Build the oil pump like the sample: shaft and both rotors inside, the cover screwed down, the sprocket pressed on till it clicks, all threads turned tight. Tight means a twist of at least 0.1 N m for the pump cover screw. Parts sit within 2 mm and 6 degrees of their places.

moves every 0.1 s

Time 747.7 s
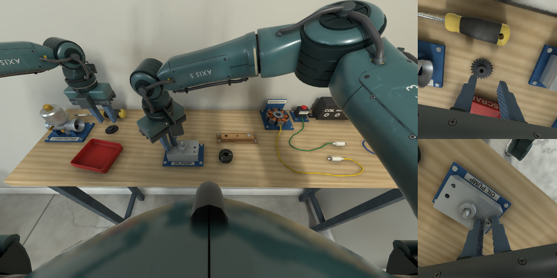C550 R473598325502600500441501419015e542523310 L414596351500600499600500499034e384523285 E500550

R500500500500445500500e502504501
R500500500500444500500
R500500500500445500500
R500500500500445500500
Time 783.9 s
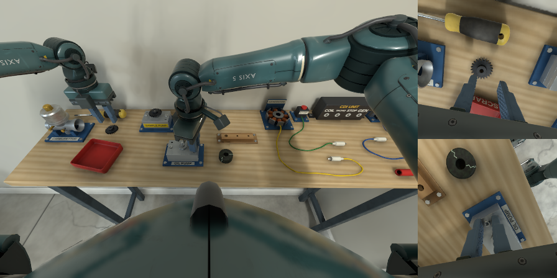C550 R491598324502600500469500405016e562527312 L414596351500600499600500499034e384523285 E500550

R500500500500444501500
R500500500500446500500
R500500500500446500500
R500500500500445500500
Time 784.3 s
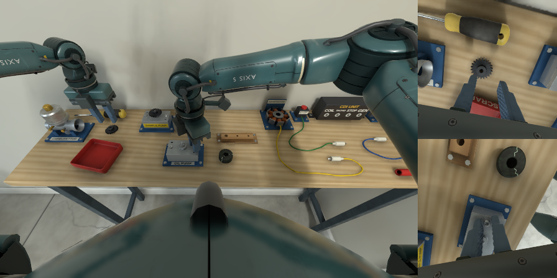C550 R491598324502600500557499418016e562528312 L414596351500600499600500499034e384523285 E500550

R500500500500444500500
R500500500500444500500
R500500500500446500500
R500500500500445500500
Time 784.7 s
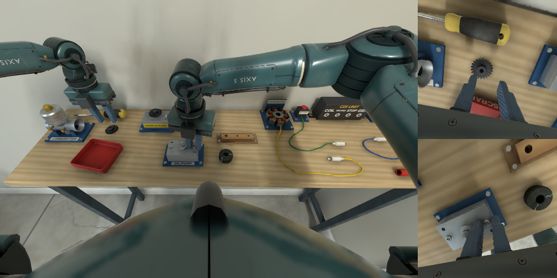C550 R491598324502600500599499487016e563530312 L414596351500600499600500499034e384523285 E500550

R500500500500445500500
R500500500500445500500e500500500
R500499500500445500500
R500499500500445500500
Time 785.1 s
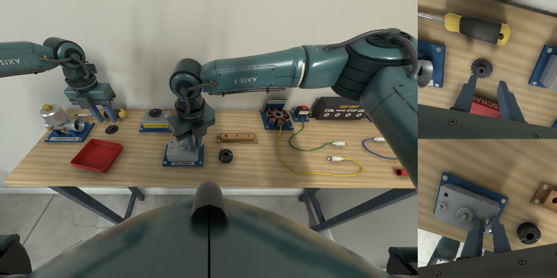C550 R491597324501600500577499564016e563531312 L414596351500600499600500499034e384523285 E500550

R500500500500452500485
R500500500500491500500
R500500500500532500500
R500500500500551500500
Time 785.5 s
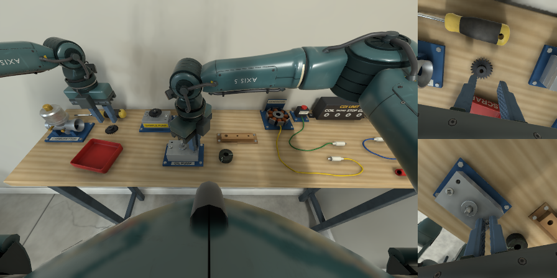C550 R491597324501600500565499576009e563532312 L414596351500600499600500499034e384523285 E500550

R500500500500555500500e497496500
R500500500500555500500
R500500500500555500500
R500500500500556500500
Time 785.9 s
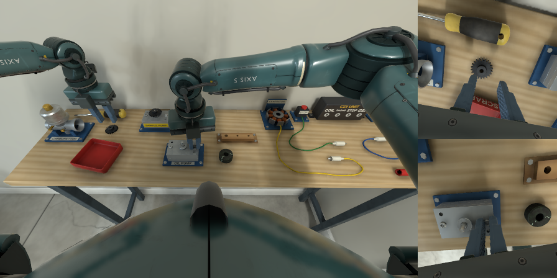C550 R491597324501600500600499503009e563530312 L414596351500600499600500499034e384523285 E500550

R500500500500554500500
R500500500500554500500e497495500
R500500500500555500500
R500500500500555500500
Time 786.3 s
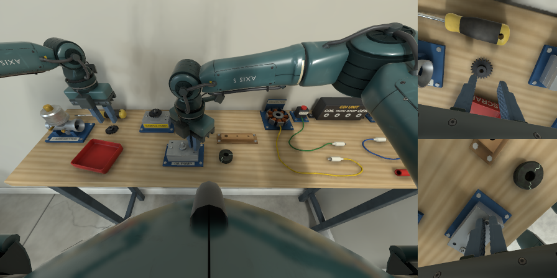C550 R491598324502600500570499429009e562529312 L414596351500600499600500499034e384524285 E500550

R501500500500555500500
R501500500500555500500e499493499
R501500500500555500500
R501500500500555500500
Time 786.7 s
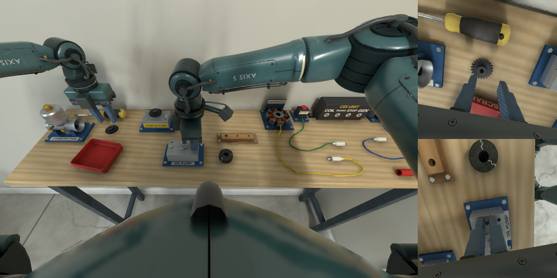C550 R491597324502600500495500400009e562526312 L414596351500600499600500499034e384523285 E500550

R501500499500554500500
R501500499500555500500
R501500499499555500500
R501500499499556499500
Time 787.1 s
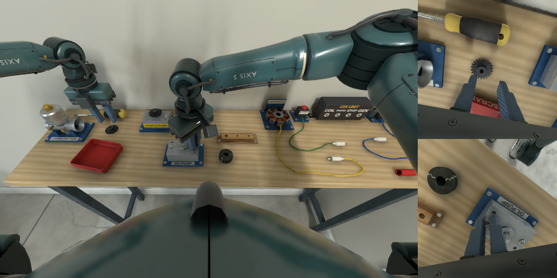C550 R491598324501600500423501436009e562525312 L414596351500600499600500499034e384523285 E500550

R501500499500555499500
R501500499500555499500e496492499
R500500499500554500500
R500500499500555500500
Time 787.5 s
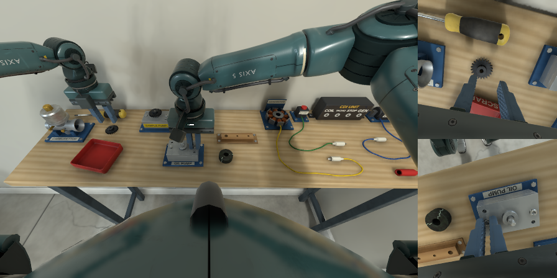C550 R491598324501600500400501502009e561522311 L414596351500600499600500499034e384523285 E500550

R500500499500556500500
R500500499500556500500
R500500499499555500500e496491498
R500501499499555500500
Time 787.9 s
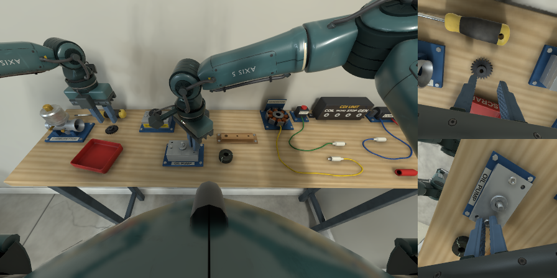C550 R491598324501600500443501582009e559519311 L414596351500600499600500499034e384523285 E500550

R500501499500551500500
R500500499500532500500
hold
hold
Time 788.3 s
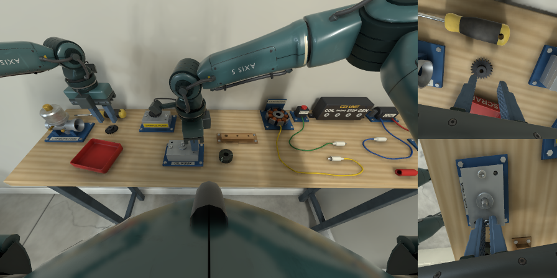C550 R491598324501600500489500599009e559516310 L414596351500600499600500499034e384523285 E500550

hold
R500500499500477500510
R500500499500454500506
R500500500500445500500
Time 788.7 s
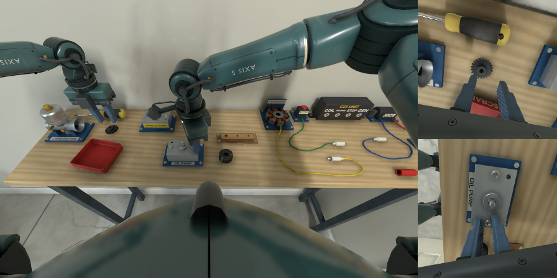C550 R491598324501600500457501590015e559518310 L414596351500600499600500499034e384523285 E500550

R500500501500444500500
R500500501500445500500
R500500501500446500500
R500500500500444500500
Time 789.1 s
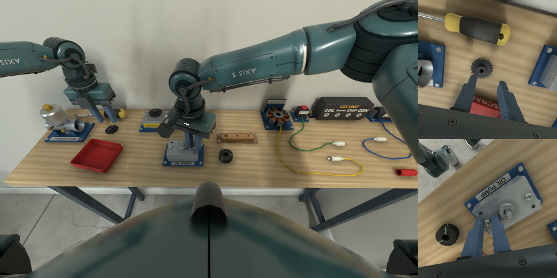C550 R491598324501600500408501539015e560522311 L414596351500600499600500499034e384523285 E500550

R500500500500444500500
R500500500500445500500
R500500500500446500500e501501500
R500499500500445500500
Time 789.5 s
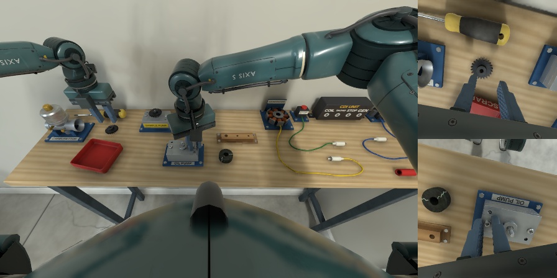C550 R491598324502600500413501450015e561524312 L414596351500600499600500499034e384523285 E500550

R500499500500444500500
R500500500500445500500
R500501500500446500500
R500500500500445500500
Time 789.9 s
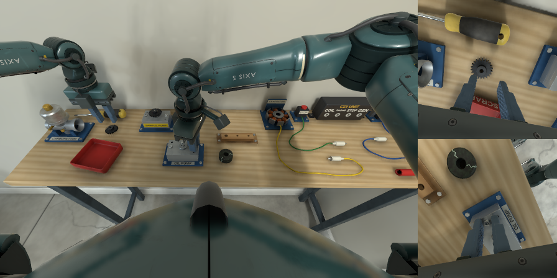C550 R491598324502600500479501402015e561526312 L414596351500600499600500499034e384523285 E500550

R500500500499445500500
R500500500499444500500
R500500500500446501500
R500500500500445501500
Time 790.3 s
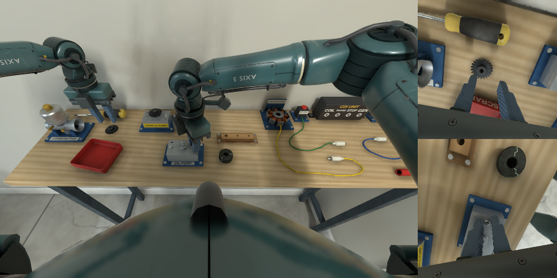C550 R491597324502600500549499413015e562529312 L414596351500600499600500499034e384523285 E500550

R500500500500445500500e500500500
R500500500500445500500
R500500500500445500500
R500500500500444500500
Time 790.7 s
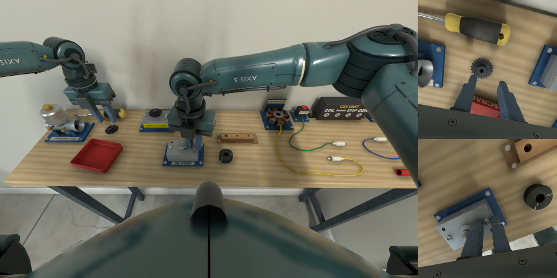C550 R491597324501600500597499476015e563530312 L414596351500600499600500499034e384523285 E500550

R500500500500445500500
R500500500500445500500
R500500500500444500500
R500500501500445500500
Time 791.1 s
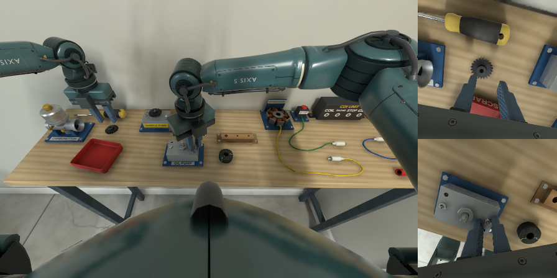C550 R491597324501600500577499564015e563532312 L414596351500600499600500499034e384523285 E500550

R500500501500452500485
R500500500500491500500
R500500500500532500500e498496500
R500500500500551500500
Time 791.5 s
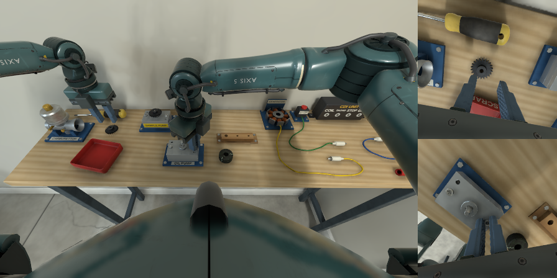C550 R491598324501600500565499576009e563532312 L414596351500600499600500499034e384523285 E500550

R500500500500555500500
R500500500500556500500
R500500500500555500500
R500500500500554500500
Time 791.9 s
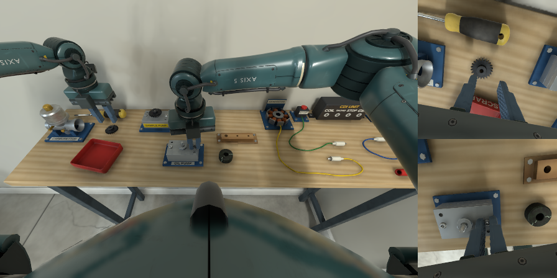C550 R491598324501600500600499503009e563531312 L414596351500600499600500499034e384523285 E500550

R500500500500555499500e497495500
R500500500500556499500
R500500500500555500500
R500500500500554500500
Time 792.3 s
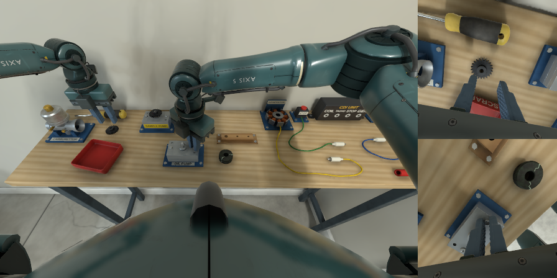C550 R491598324502600500570499428009e562530312 L414596351500600499600500499034e384524285 E500550

R500500500500555500500e499493499
R500500500500555500500
R500500500500556500500
R500500499500555500500
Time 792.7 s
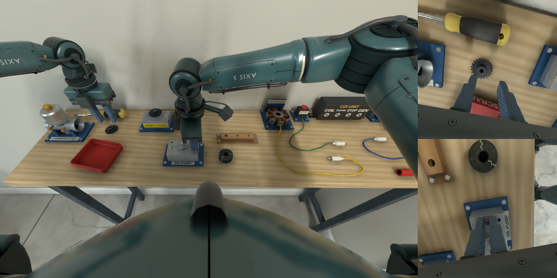C550 R491597324501600500494500400009e562527312 L414596351500600499600500499034e384523285 E500550

R500500499500555499500
R500500499500555499500
R500500499500555500500
R500500499500555500500
